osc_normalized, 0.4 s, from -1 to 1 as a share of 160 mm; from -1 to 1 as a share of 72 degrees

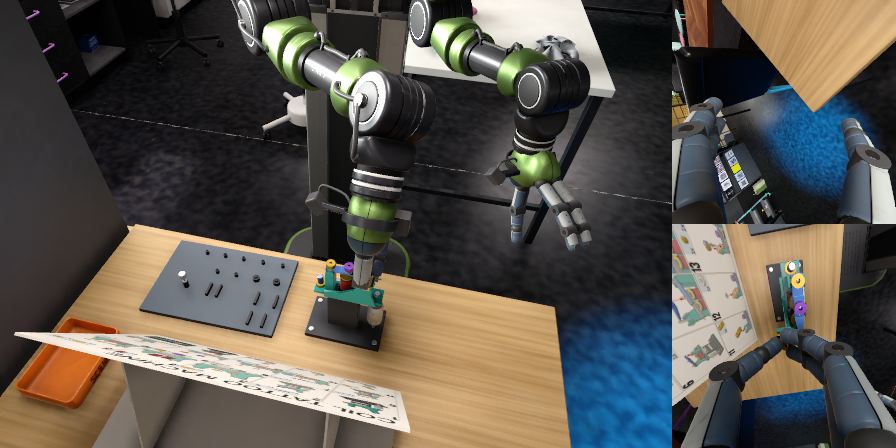R 569 136 1042, -6 1 -100, -99 9 6, 0, tips 0 -10 145, 12 5 145, -12 9 146. L 413 404 1008, 61 33 -72, -63 -34 -69, 126, tips 0 75 145, 12 -74 147, -12 -74 147. Base. Camera 952 165 1533, -68 -13 -72, -20 98 1

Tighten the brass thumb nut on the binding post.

[-0.008, -0.010, -0.003, 0.000, -0.002, -0.699, 1.00, 0.000, 0.013, -0.009, 0.000, 0.000, 0.000, 0.000, -0.006, -0.003, 0.000, 0.000, 0.000, 0.000, 0.000, 0.000, -1.00, 0.000, 0.000, 0.000, 0.000, 0.000, 0.000, 0.000, 0.000, 0.000, 0.000, 0.000, 0.000]
